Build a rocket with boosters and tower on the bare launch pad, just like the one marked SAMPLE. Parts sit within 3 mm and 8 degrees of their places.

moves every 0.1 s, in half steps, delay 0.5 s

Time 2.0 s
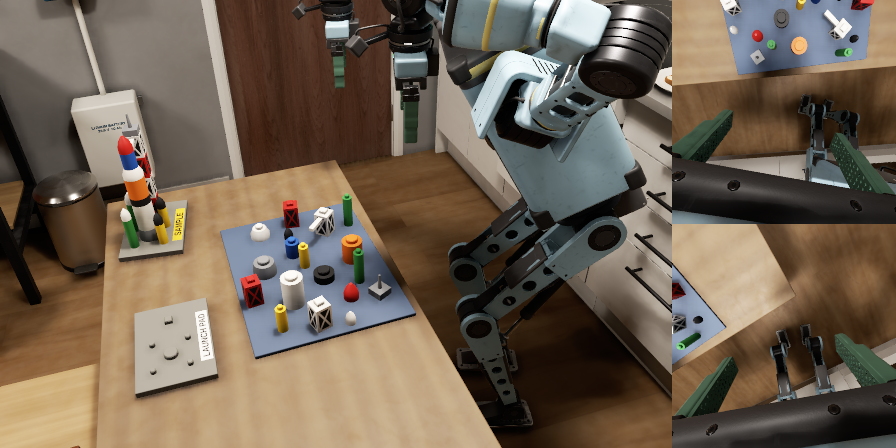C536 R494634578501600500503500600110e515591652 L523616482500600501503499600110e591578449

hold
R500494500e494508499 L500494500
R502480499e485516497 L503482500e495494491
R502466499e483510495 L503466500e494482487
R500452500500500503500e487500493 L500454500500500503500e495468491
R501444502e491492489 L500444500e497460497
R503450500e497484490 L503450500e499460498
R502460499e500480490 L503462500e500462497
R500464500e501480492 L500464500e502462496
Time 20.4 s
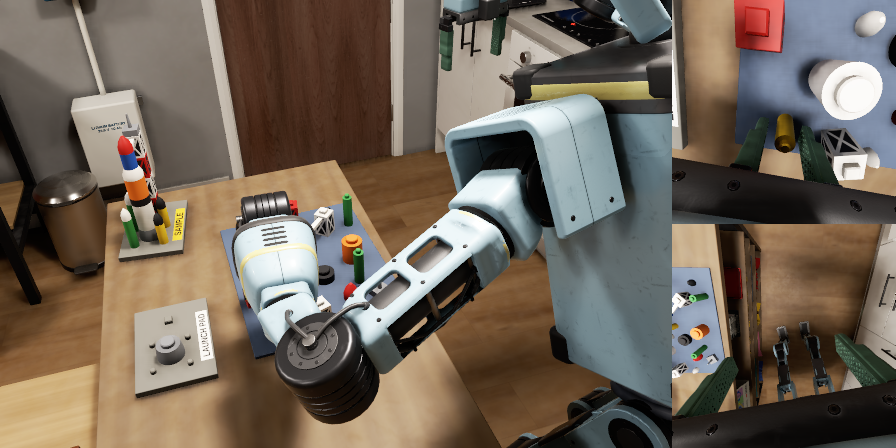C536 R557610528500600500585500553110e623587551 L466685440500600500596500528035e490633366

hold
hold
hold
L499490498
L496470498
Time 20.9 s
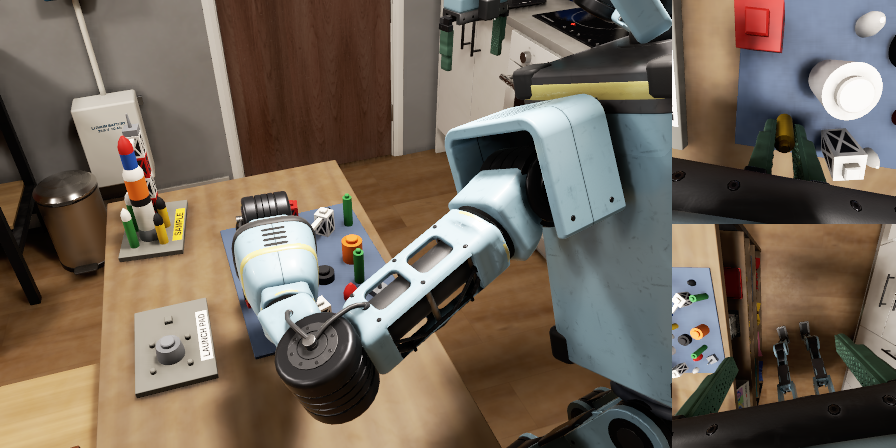C536 R557610528500600499585500553110e623587551 L466685440500600500596500528018e490633366

L477458490500490500500
L447456473500476500500
L427462461500468500500
L416470457498464501500
L412478455498462501500
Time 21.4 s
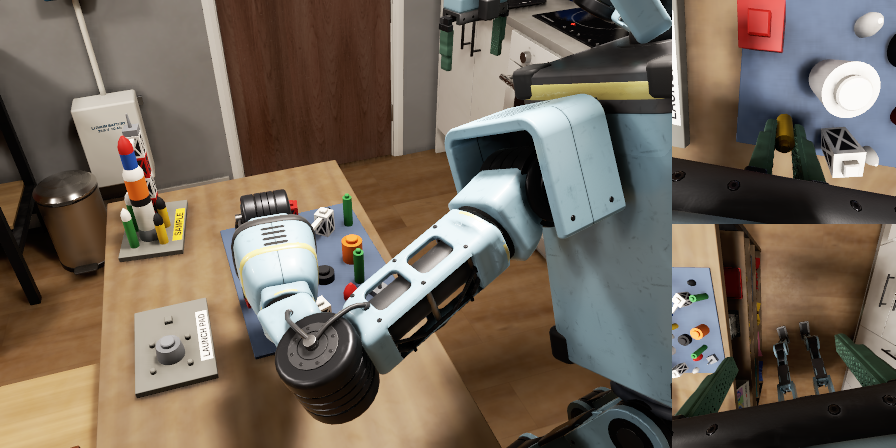C536 R556610528500600499585500553110e623587551 L465682439500600500596500528018e490632366

L412482455498462501500
L419492457498466501500e485472507
L429508463500470503500
L449520472500478503500
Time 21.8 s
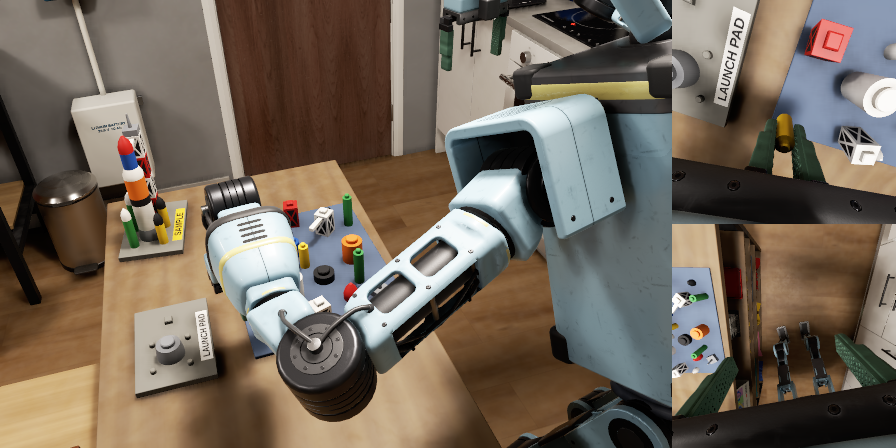C536 R557610528500600500585500553110e623587551 L451674432500600500587500549018e489631367

L474528487
L492524496
hold
hold
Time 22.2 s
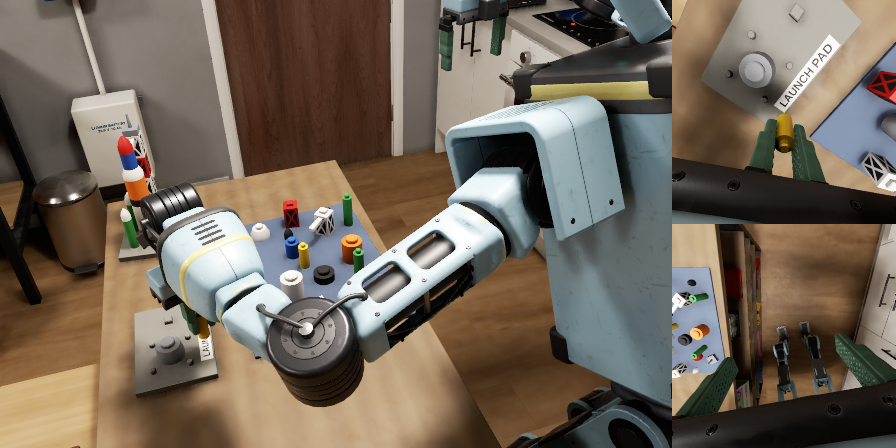C536 R557610528500600499585500553110e623587551 L433672423501600500572499570018e486627368

hold
L503510500
L503520500
L500522500
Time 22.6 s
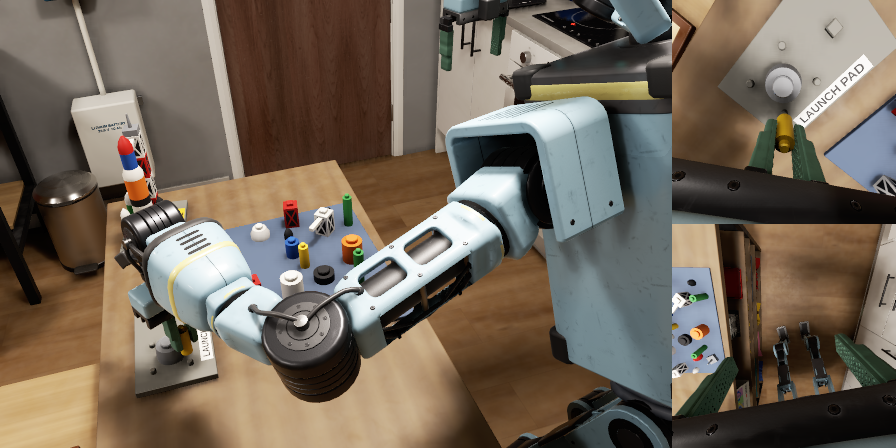C536 R557610528500600499585500553110e623587551 L430677421500600500569500573018e486627369

L500516500
L500512500
L500510500
L499510498
